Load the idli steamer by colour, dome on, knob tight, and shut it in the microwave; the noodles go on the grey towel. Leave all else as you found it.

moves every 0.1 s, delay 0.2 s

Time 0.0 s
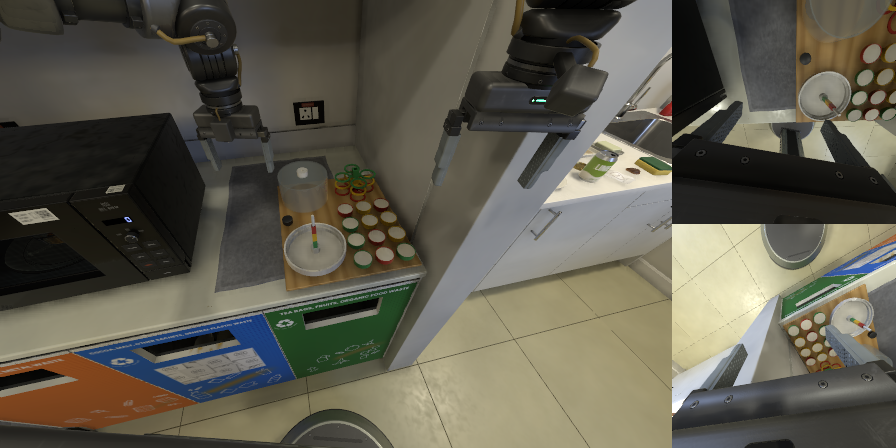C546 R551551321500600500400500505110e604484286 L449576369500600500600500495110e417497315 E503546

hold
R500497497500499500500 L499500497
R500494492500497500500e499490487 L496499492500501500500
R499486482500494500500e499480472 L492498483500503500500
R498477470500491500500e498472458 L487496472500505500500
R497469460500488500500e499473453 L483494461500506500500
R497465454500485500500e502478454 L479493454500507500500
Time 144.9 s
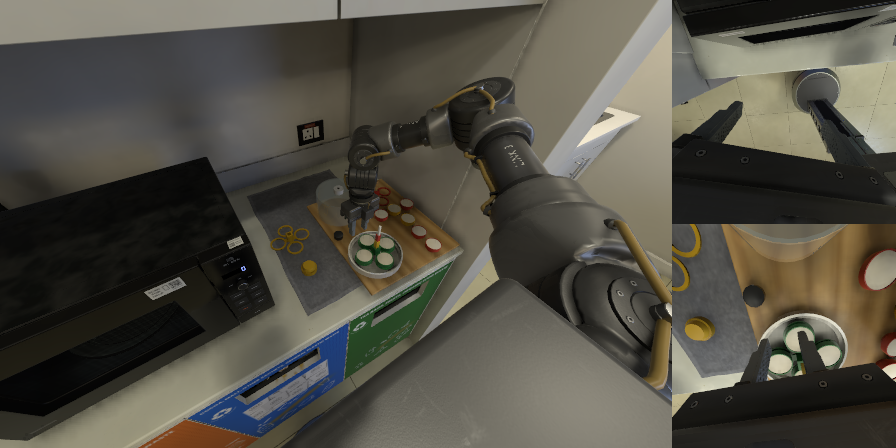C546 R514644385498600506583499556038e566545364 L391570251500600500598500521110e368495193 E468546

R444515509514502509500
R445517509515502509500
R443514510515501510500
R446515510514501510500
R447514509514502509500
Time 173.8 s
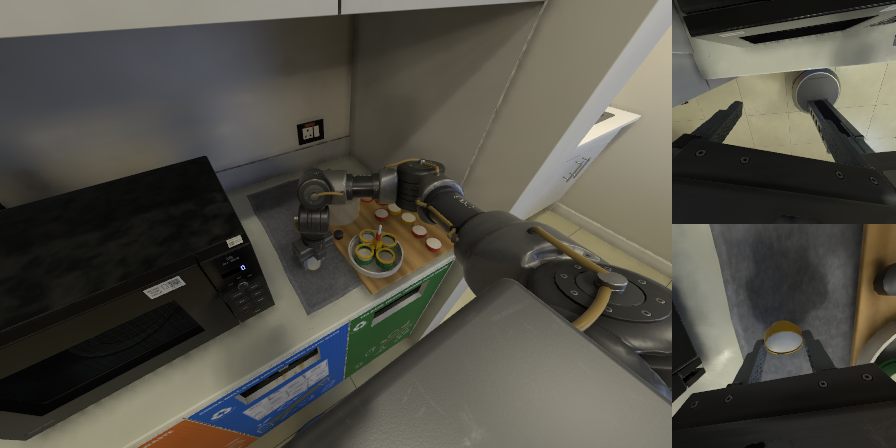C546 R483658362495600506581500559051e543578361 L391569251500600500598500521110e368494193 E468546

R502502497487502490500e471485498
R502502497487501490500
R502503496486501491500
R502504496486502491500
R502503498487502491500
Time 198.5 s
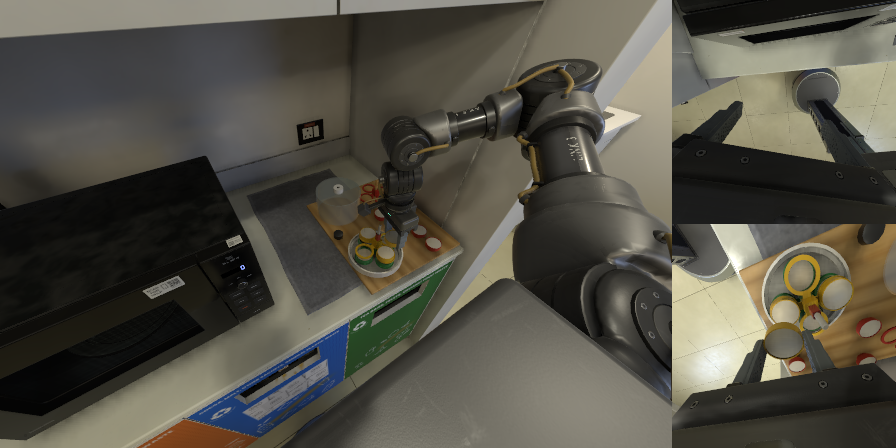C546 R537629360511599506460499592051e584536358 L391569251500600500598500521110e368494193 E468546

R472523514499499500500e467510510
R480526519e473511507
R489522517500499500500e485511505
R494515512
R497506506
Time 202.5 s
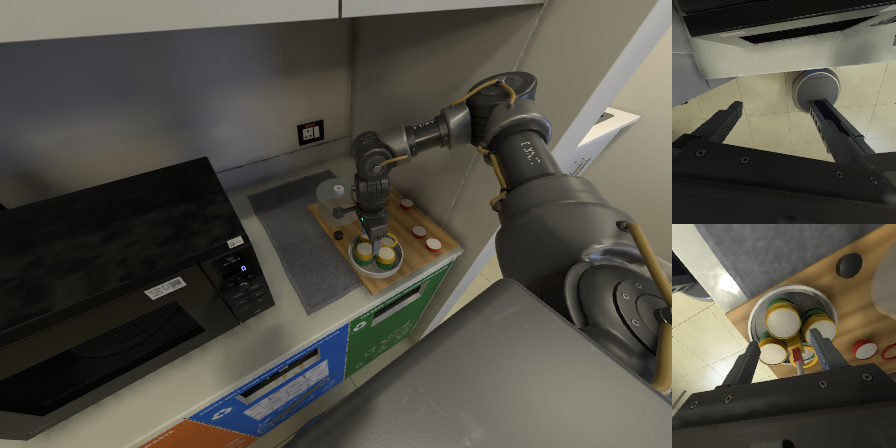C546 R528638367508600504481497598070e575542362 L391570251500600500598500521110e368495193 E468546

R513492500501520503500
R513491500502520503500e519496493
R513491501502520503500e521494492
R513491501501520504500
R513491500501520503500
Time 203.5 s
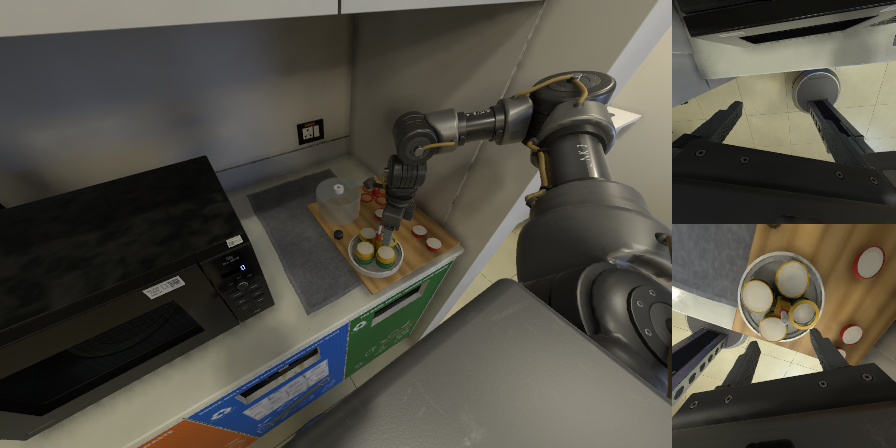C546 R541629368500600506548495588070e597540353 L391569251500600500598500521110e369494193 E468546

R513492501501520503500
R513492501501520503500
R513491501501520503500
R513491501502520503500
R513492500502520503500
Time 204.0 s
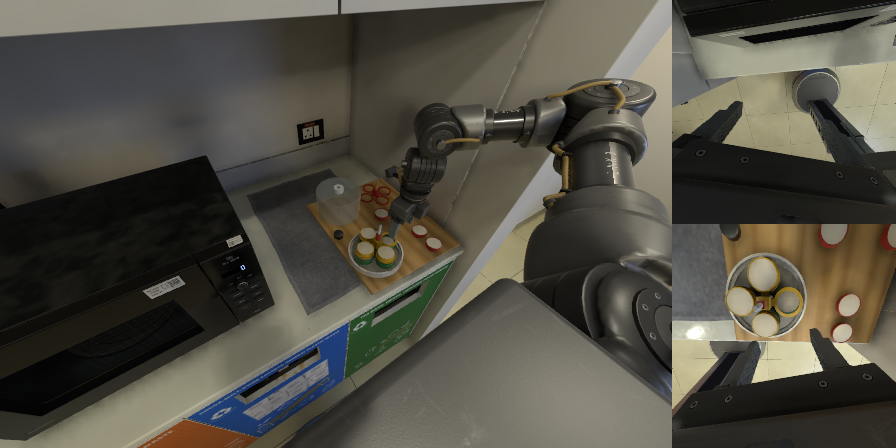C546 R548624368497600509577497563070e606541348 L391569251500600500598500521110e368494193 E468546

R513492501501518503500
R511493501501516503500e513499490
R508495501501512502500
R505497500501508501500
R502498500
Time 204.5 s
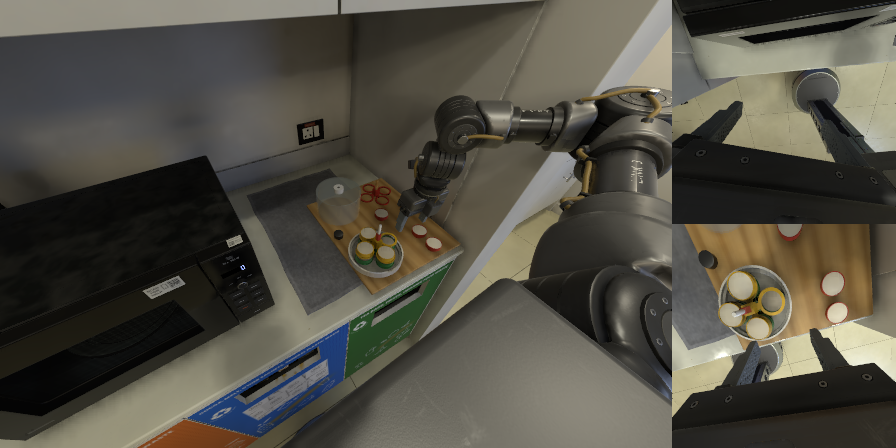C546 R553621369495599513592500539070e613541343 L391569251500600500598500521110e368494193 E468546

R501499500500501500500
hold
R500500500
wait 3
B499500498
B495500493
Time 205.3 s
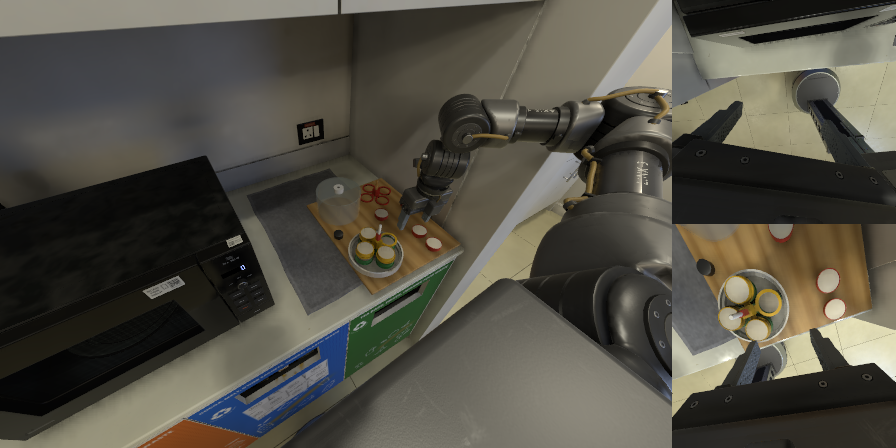C546 R554620369495599513593500537070e614541342 L391569251500600500598500521110e368494193 E468546

B489500485
B483500477
R503499497 B478501470
L503499498 B473501462
L502499499 B468501456
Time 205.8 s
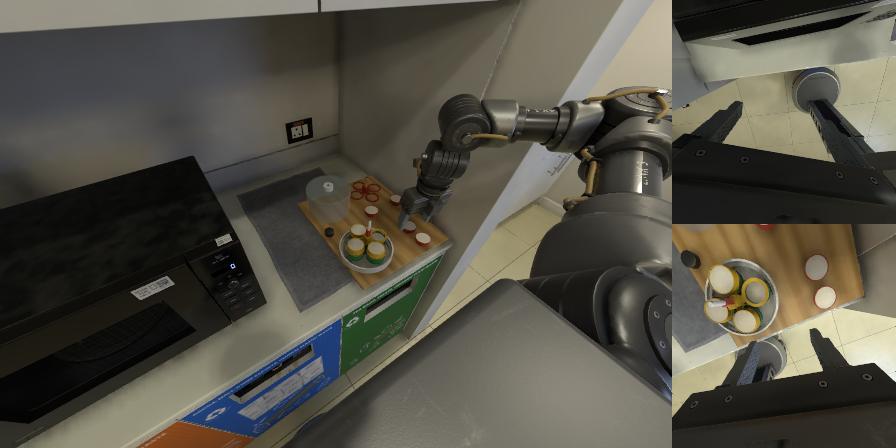C546 R554620368495599513593500537070e614541342 L391569251500600500598500521110e369494192 E468546

R501500500 B463502450
B458502443
R502499498 B454503437
L502499498 B451503433
B447503428
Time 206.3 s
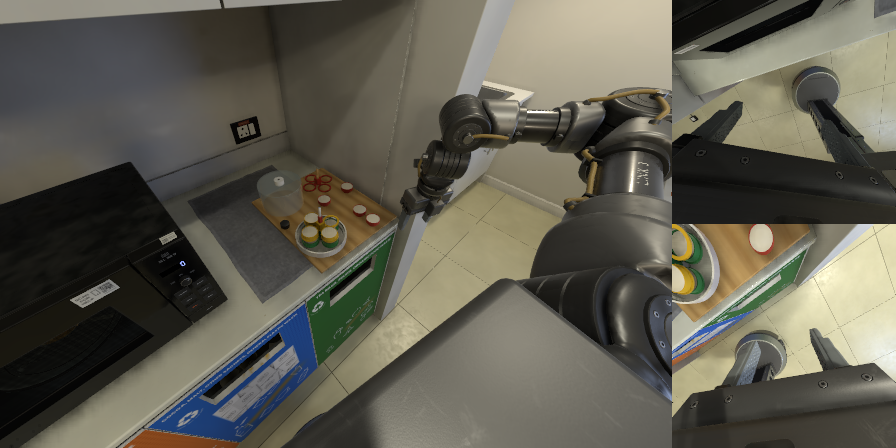C546 R555620368495599513593500537070e609541347 L391569252500600500598500521110e368494191 E468546

B444504425
B442504420
R500499499500501500500 L499500499 B439505416
B438505416
R501499498 B438505415
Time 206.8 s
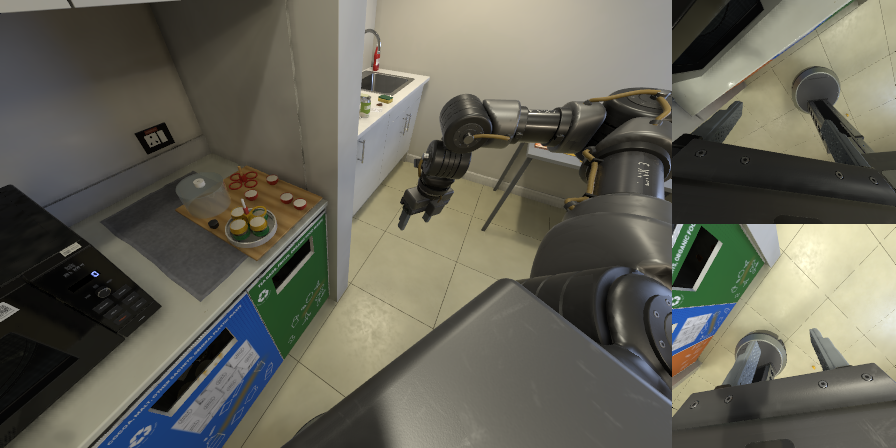C546 R555620368495599513593500537070e608542348 L391569252500600500598500521110e368494191 E468546

B438505416
B437505415
B438505415
B440505418
B440505419
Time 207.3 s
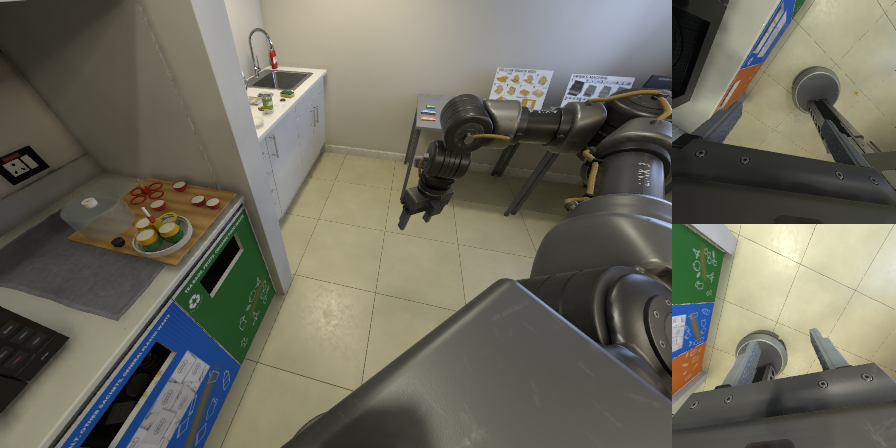C546 R554620368495599513593500537070e614542342 L391568252500600500598500521110e368494193 E468546

B443505424
B447504428
B450504432
B453504437
R497500500 B457503442
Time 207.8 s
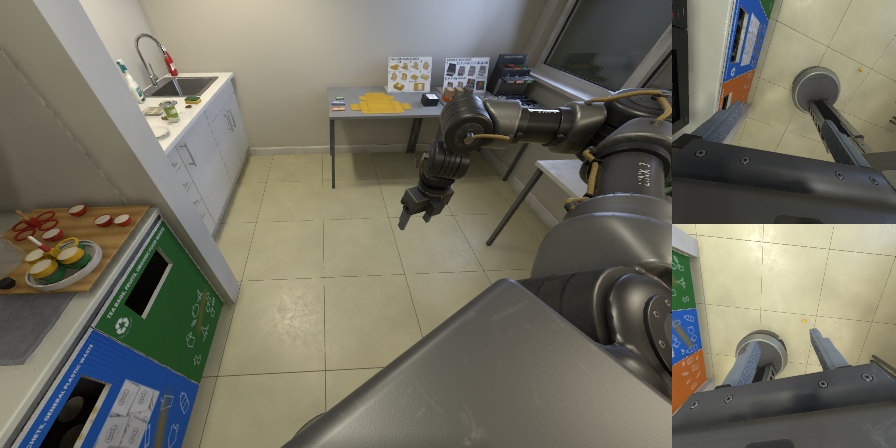C546 R554620368495599513593500537070e613542342 L391568252500600500598500521110e368494193 E468546

R498500500 B461503449
B466503455
L498501500 B470502461
R498500501 B476502471
B482501479
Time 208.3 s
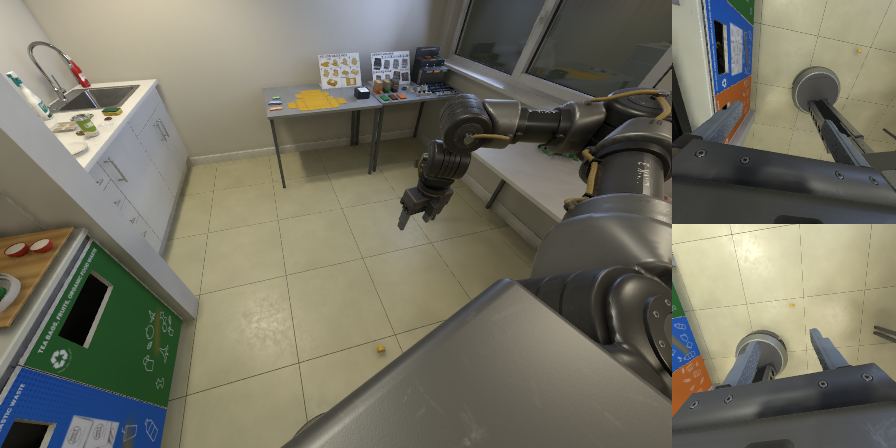C546 R554620368495599513593500537070e611542345 L391568252500600500598500521110e367494193 E468546

L497501500 B488501485
R497500502500499500500 B493501492
L498501501
hold
hold
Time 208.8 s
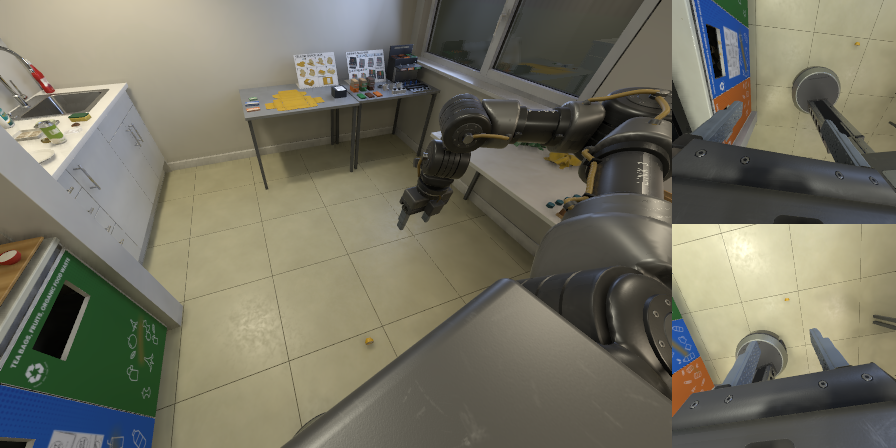C546 R554620369494599513593500537070e614542343 L391569252500600500598500521110e368494193 E468546

hold
R501500499
hold
hold
hold
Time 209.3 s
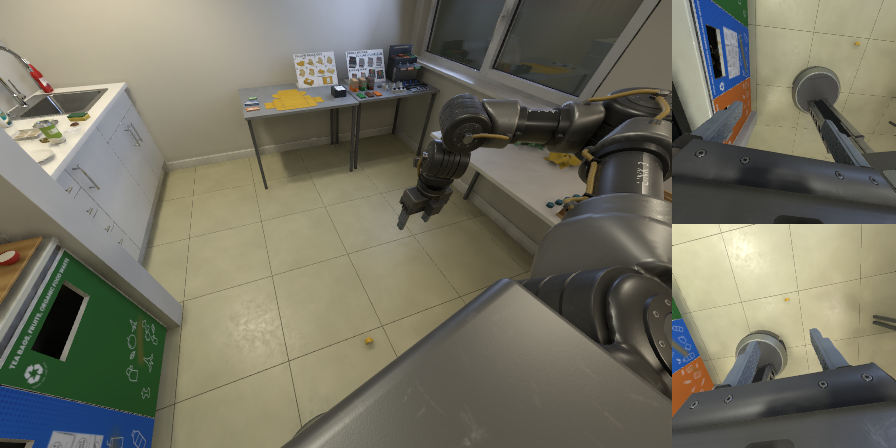C546 R554620369494599513593500537070e614542342 L391569251500600500598500521110e368494193 E468546

hold
B500500500
R500502500 L500503500
R500506500e500506500 L500506500e500506500
R500510500e500511500 L500510500e501511499
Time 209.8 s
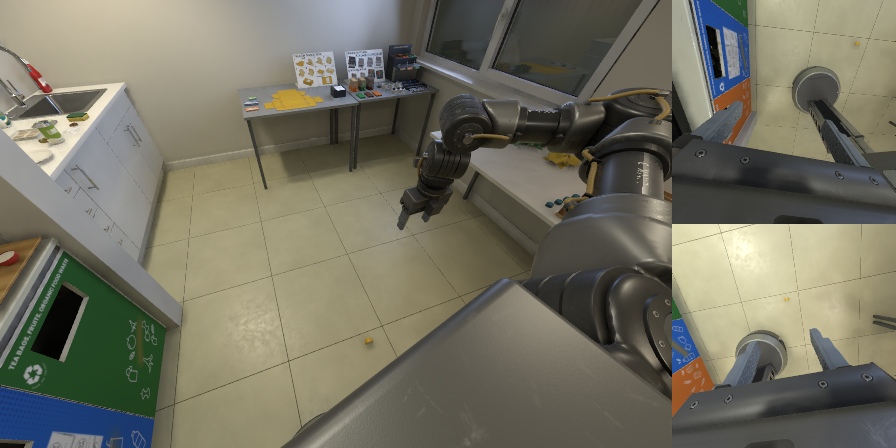C546 R554621369495599513593500537070e614542342 L391569252500600500598500521110e368494193 E468546

R500513500e500515500 L500513500e501514499
R500516500e500516500 L500515500e500516500
R500519500e500519500 L500519500e500519500
R500522500e500522500 L500523500e500522500
R500525500e500524500 L500525500e499524500
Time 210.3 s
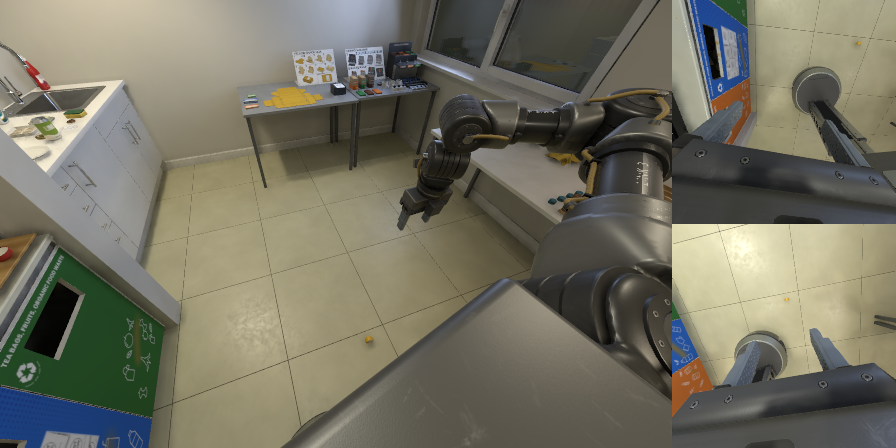C546 R554620369495599513593500537070e614540342 L391569252500600500598500521110e368493193 E468546

R500528500e500525500 L500528500e497526501
R500527500e500525500 L500527500e498525501
R500522500e500522500 L500523500e500522500
R500521499e500522500 L500521499e500522499
R500521499e500521500 L500520499e500522499
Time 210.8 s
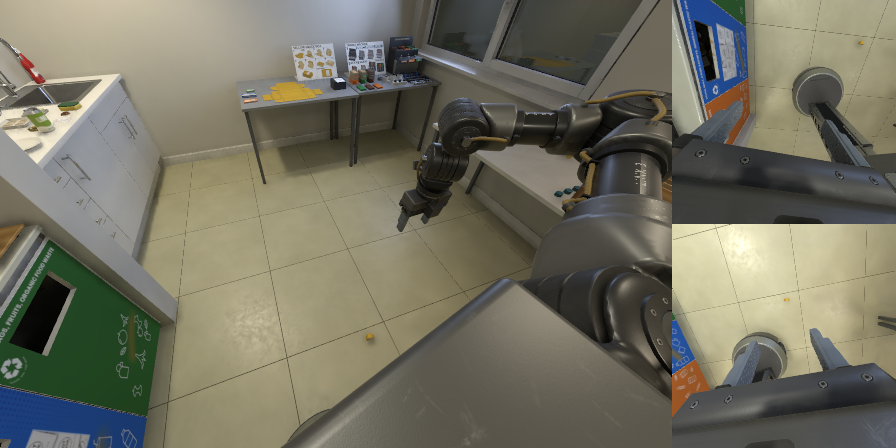C546 R554622369495599513593500537070e614541342 L391571251500600500598500521110e368494193 E468546

R500522500e500522500 L500521500e500522500
R500522500e500522500 L500522500e500522500
R500523500e500523500 L500523500e500523500
R500523500e500523500 L500523500e500523500
R500522500e500523500 L500522500e500522500
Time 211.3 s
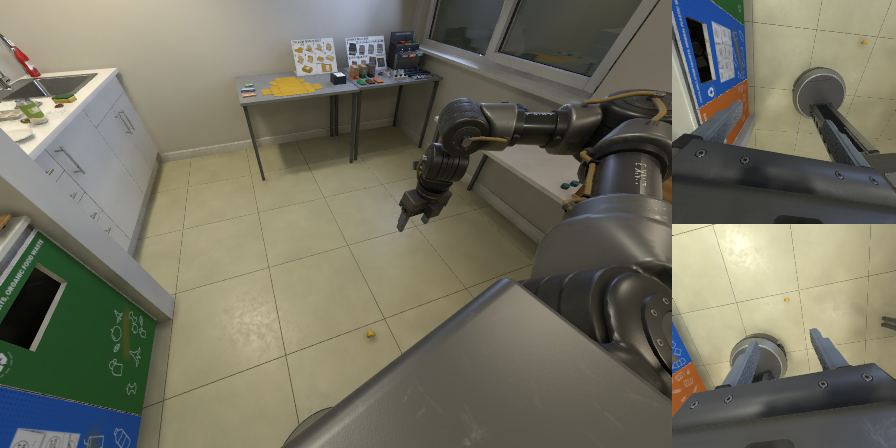C546 R554622369495599513593500537070e614542342 L391570251500600500598500521110e368495193 E468546

R500520500e500522500 L500521500e500521500
R500520500e500521500 L500521500e500521500
R500521500e500521500 L500520500e500521500
R500521500e500521500 L500520500e500521500
R500520500e500521500 L500520500e500521500
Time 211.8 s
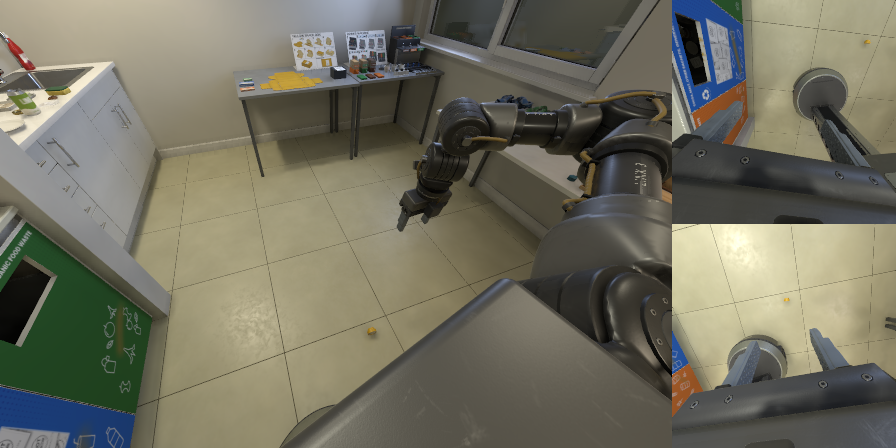C546 R554622369495599513593500537070e614541342 L391570251500600500598500521110e368494193 E468546

R500520499e500521500 L500521500e500521500
R500523499e500521500 L500523500e500522500
R500523500e500522500 L500523499e500522500
R500521501e500522500 L500521499e500521500
R500520500e500521500 L500520500e500521500
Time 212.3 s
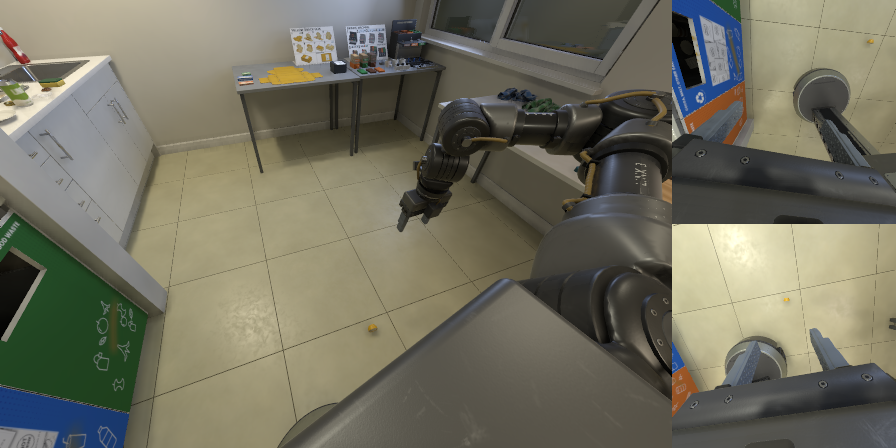C546 R554622369495599513593500537070e614541342 L391571251500600500598500521110e368494193 E468546

R500520499e500520500 L500520500e500521500
R500521499e500521500 L500521500e500521500
R500520500e500521500 L500520500e500520500
R500520500e500520500 L500520500e500520500
R500520500e500520500 L500520500e501520500
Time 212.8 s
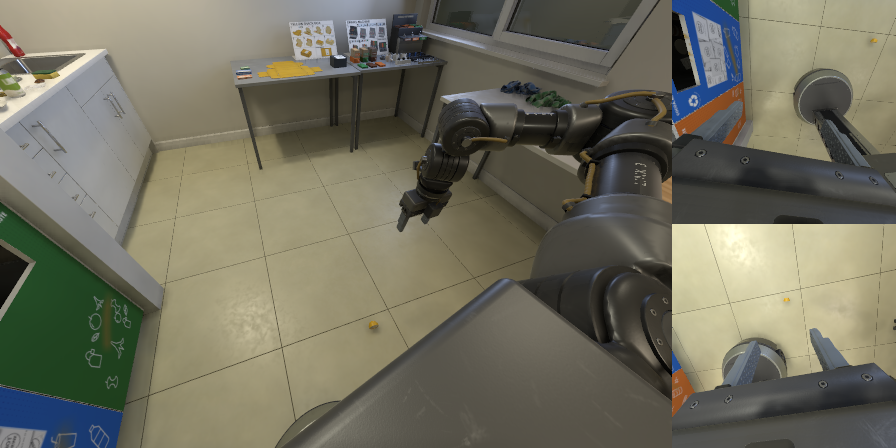C546 R554622369495599513593500537070e614541342 L391570251500600500598500521110e368494193 E468546

R500521500e500521500 L500521500e500521500
R500520500e500521500 L500520500e500521500
R500520500e500521500 L500520500e500521500
R500521500e500521500 L500521500e500521499
R500522500e500521500 L500522500e500521500
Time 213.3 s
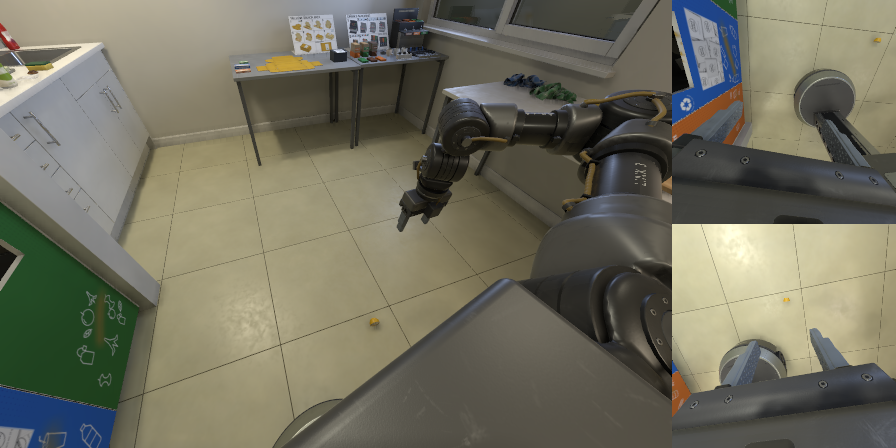C546 R554622369495599513593500537070e614541342 L391570252500600500598500521110e368494193 E468546

R500522500e500521500 L500522500e500522500
R500522500e500522500 L500522500e500522500
R500521500e500522500 L500521500e500522499
R500522500e500522500 L500522499e500522500
R500521500e500522500 L500521499e500522500
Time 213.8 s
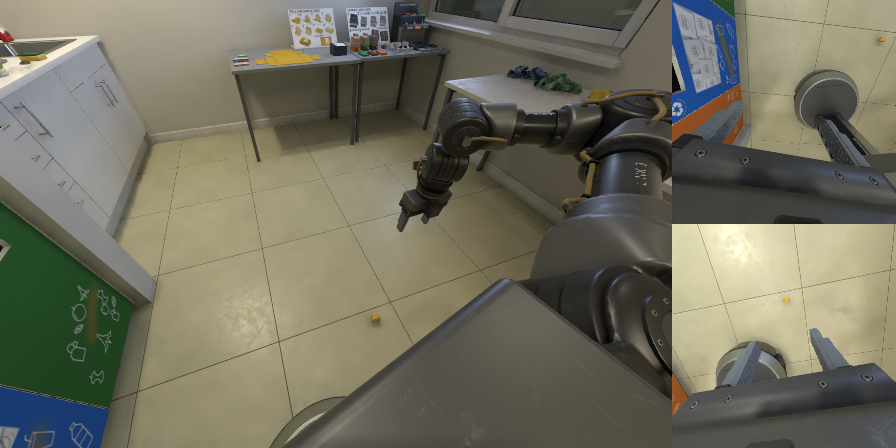C546 R554622369495599513593500537070e614541342 L391570252500600500598500521110e368494193 E468546

R500520500e500522500 L500521500e500521500
R500519500e500521500 L500520500e501521500
R500517500e500520499 L500517500e502519499
R500514500e500517499 L500513500e502516498
R500510500e500512500 L500510500e501512499
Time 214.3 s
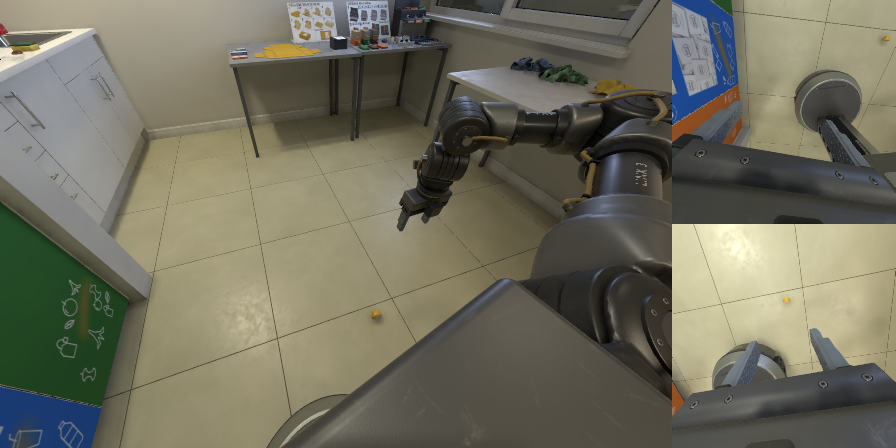C546 R554621369495599513593500537070e614542342 L391570251500600500598500520110e368495193 E468546

R500507500e500507500 L500507500e500507500
hold
hold
hold
L500501499
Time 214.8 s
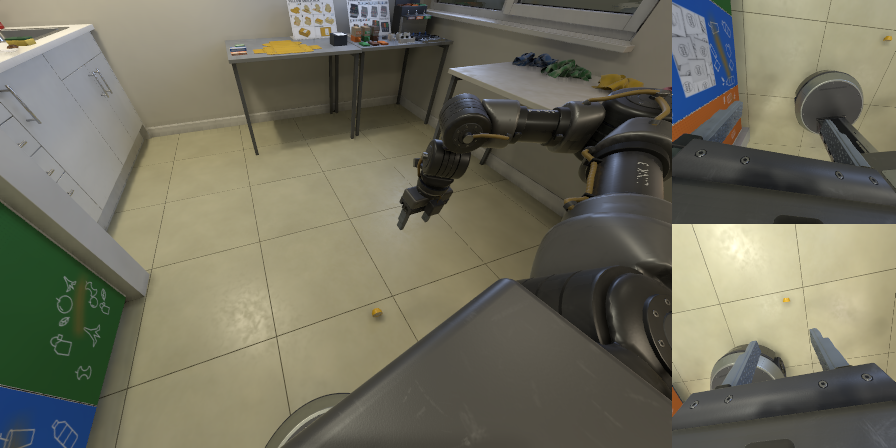C546 R554620369494599513593500537070e614542342 L391569252500600500598500521110e368494193 E468546

R500503499e500503500 L500503499e500503500
R500507499e500507500 L500507500e500507500
R500511500e500511500 L500511500e500511500
R500513501e500514500 L500514500e500514500
R500517500e500517500 L500517500e500517500
R500520500e500520500 L500520500e500520500
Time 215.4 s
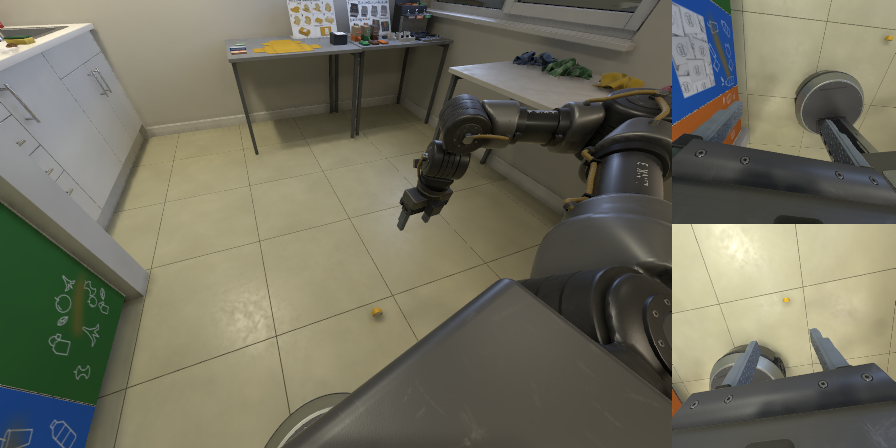C546 R554620369495599513593500537070e614543342 L391569251500600500598500521110e368495193 E468546

R500523500e500522500 L500523500e499522500
R500526500e500523500 L500526500e498524501
R500525500e500522500 L500525500e498523501
R500524500e500522500 L500524500e499522501
R500522500e500522500 L500522500e500522500
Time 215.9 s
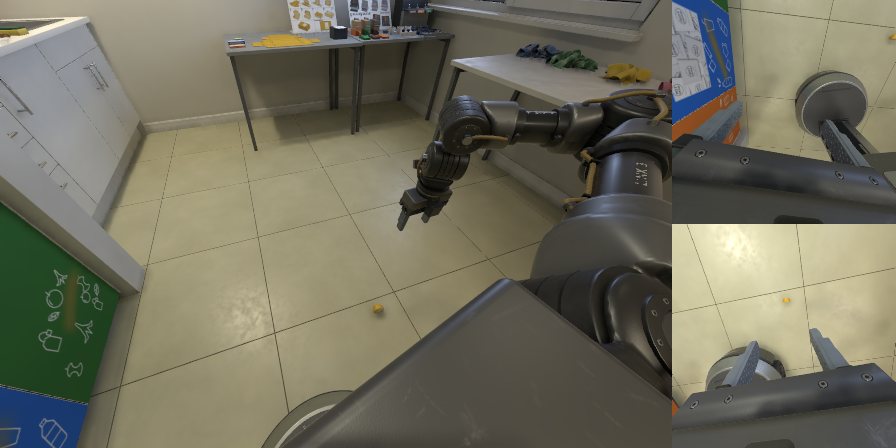C546 R554622369495599513593500537070e614542342 L391570251500600500598500521110e368495193 E468546

R500521500e500522500 L500521500e500522500
R500521500e500522500 L500521500e500522500
R500522500e500521500 L500522500e500522500
R500522499e500522500 L500522500e500522500
R500521500e500522500 L500521500e500522500
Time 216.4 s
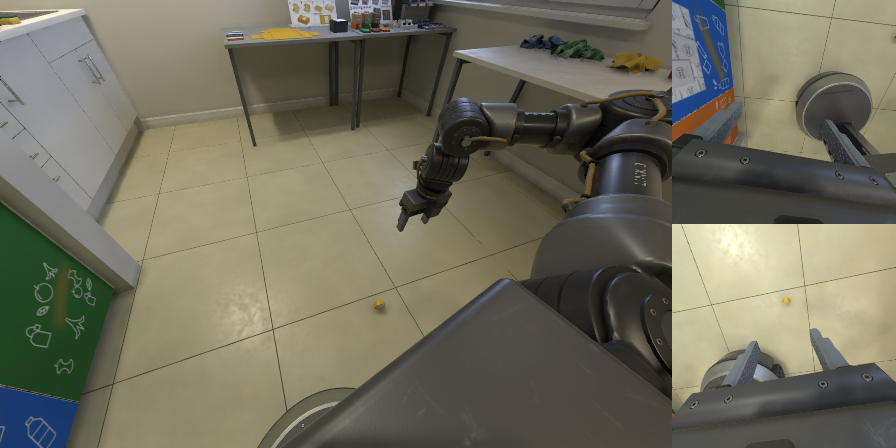C546 R554622369495599513593500537070e614543342 L391570251500600500598500521110e368496193 E468546

R500520500e500522500 L500520500e501521499
R500521500e500522500 L500522500e500522500
R500522499e500522500 L500522500e500522500
R500523500e500522500 L500523500e499522500
R500522500e500522500 L500522500e500522500
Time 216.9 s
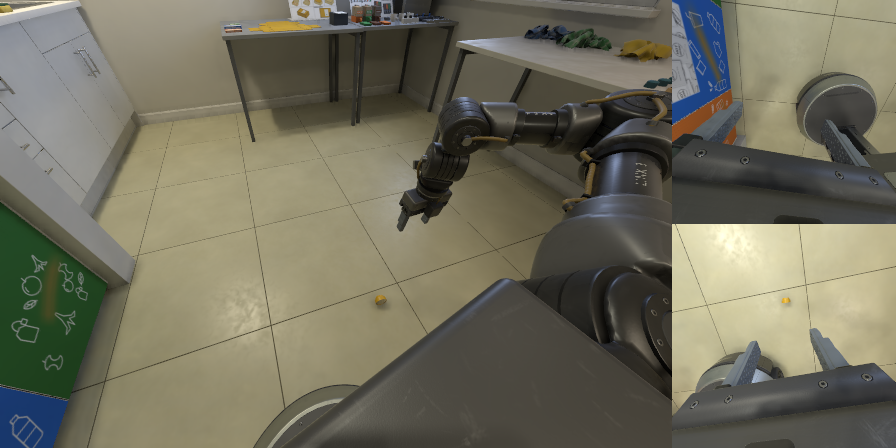C546 R554622369495599513593500537070e614543342 L391570252500600500598500521110e368496193 E468546

R500522500e500522500 L500522500e500522500
R500521500e500521500 L500520500e501521499
R500523500e500522500 L500522499e500523500
R500522500e500523500 L500522500e500523500
R500523500e500523500 L500524500e500523500
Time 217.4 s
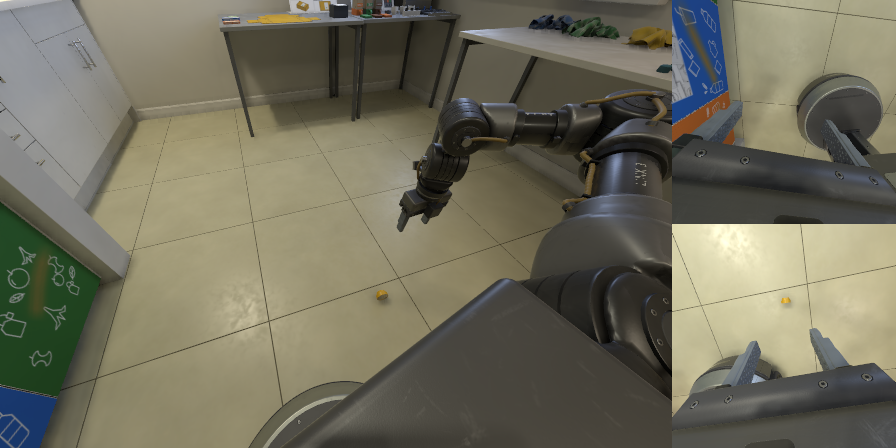C546 R554622369494599513593500537070e614542342 L391570251500600500598500521110e368495193 E468546

R500522500e500523500 L500522500e500522500
R500521500e500522500 L500521500e500522500
R500522500e500522500 L500522500e500522500
R500521500e500522500 L500522500e500522500
R500522500e500522500 L500522500e500522500
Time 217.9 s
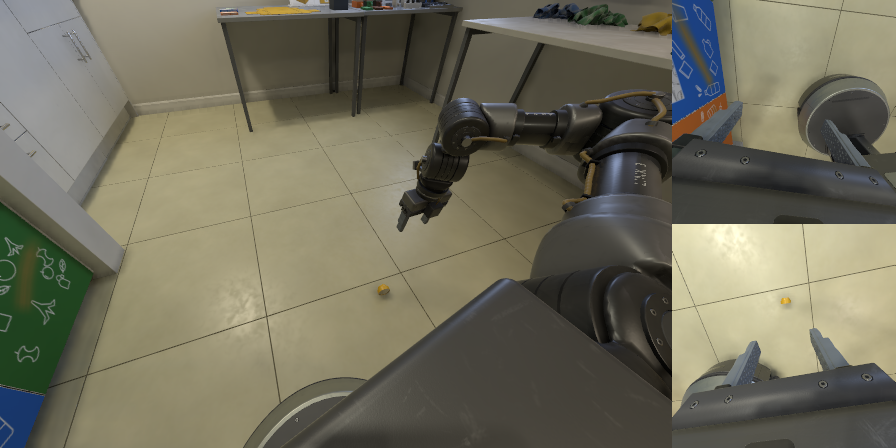C546 R554622369495599513593500537070e614542342 L391570252500600500598500521110e368495193 E468546

R500522500e500522500 L500522500e500522500
R500522500e500522500 L500522500e500522500
R500522500e500522500 L500522500e500522500
R500521500e500522500 L500521500e500522499
R500522500e500522500 L500522499e500522499
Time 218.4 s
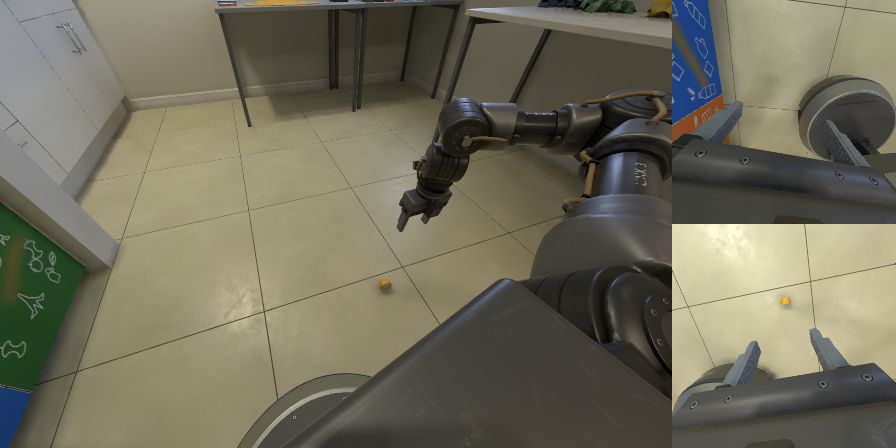C546 R554622369495599513593500537070e614542342 L391570252500600500598500521110e368495193 E468546

R500522500e500522500 L500522499e500522500
R500522500e500522500 L500522500e500522500
R500522500e500522500 L500522500e500522500
R500522500e500522500 L500522500e500522500
R500521500e500522500 L500522500e500522500
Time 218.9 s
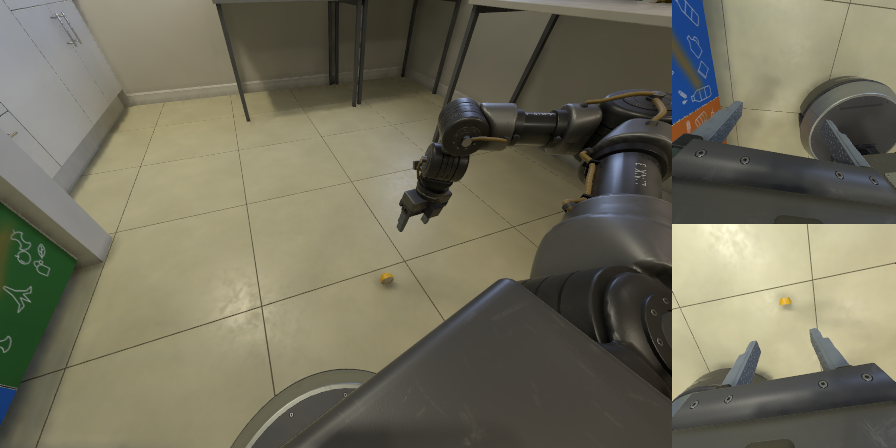C546 R554622369494599513593500537070e614543342 L391570251500600500598500521110e368496193 E468546

R500520500e500521500 L500520500e501521500
R500518499e500520499 L500517500e502520499
R500514500e500518499 L500514500e502517499
R500510500e500513500 L500510500e501512499
R500507500e500508500 L500507500e500507500
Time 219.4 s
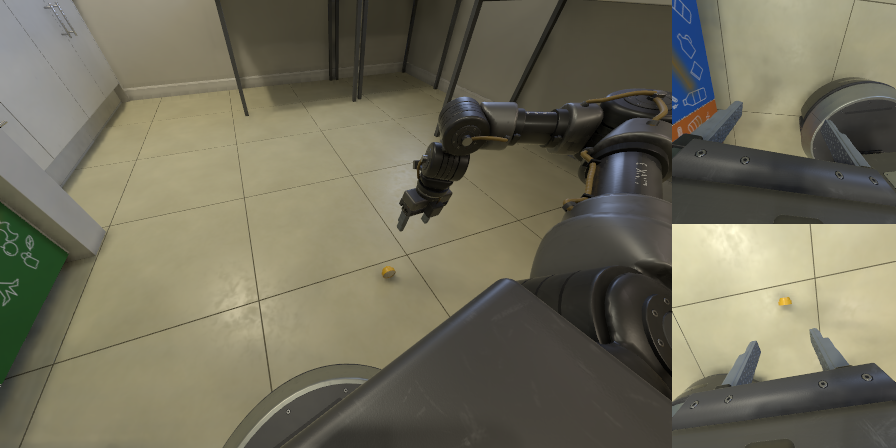C546 R554620369494599513593500537070e614542342 L391569251500600500598500521110e368494193 E468546

hold
hold
hold
R500505501502500501514
R500511502504501501500
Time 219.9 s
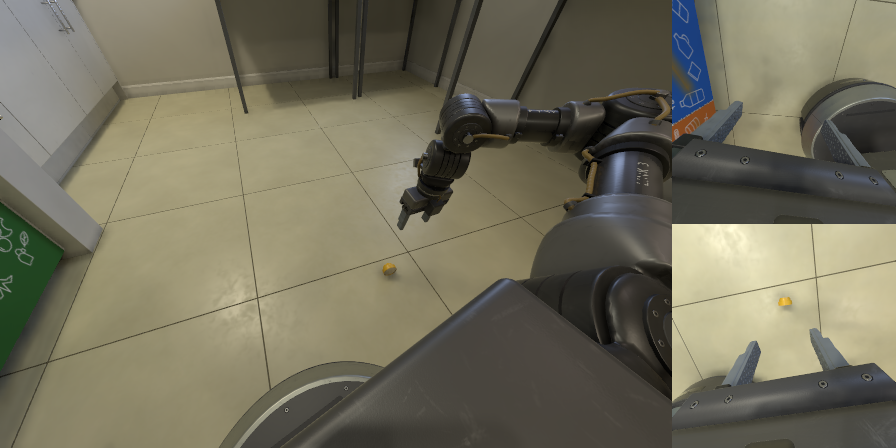C546 R554620369494599513593500537070e614542342 L391569252500600500598500521110e368494193 E468546

R499522503508501503500
R498530505512501504500
R498539506515501505500
R498543507517501506500
R497545507518501507500
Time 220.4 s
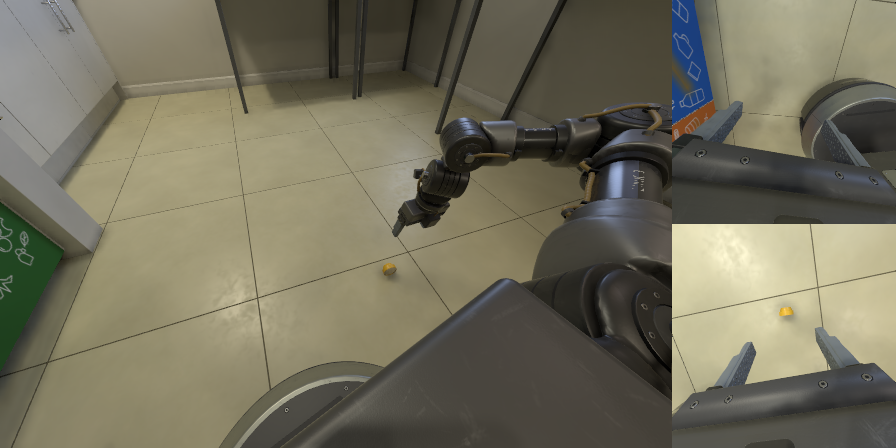C546 R553632371490595528593499536084e617548340 L391569252500600500598500521110e368494193 E468546

R498543507518502507500
R499539506517502506500
R500535505515502506500e508525489
R499532505514501506500e504526493
R500531505514501505500e497531498
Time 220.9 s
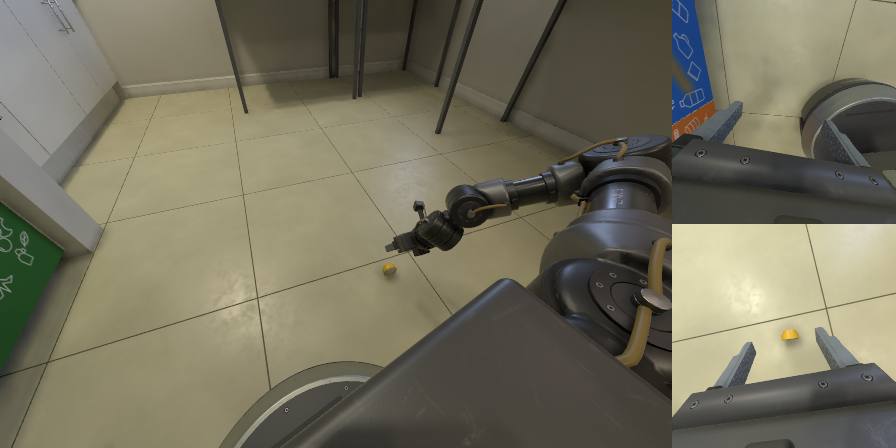C546 R552653374482582554594499533084e621560336 L391569252500600500598500521110e368494193 E468546

R500529506514501504500e491537501
R500533506515502505500e485549501
R500537506516502506500
R500538506517502506500
R499535505517501505500
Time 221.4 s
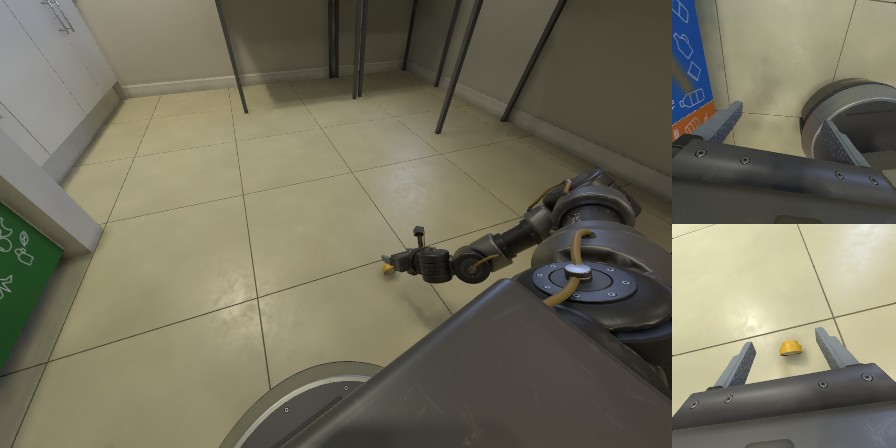C546 R552672377477563574596500530084e615580336 L391568251500600500598500521110e368494193 E468546

R499529504514501504500
R499521502510501503500
R499511502506501502500
R499505500
hold
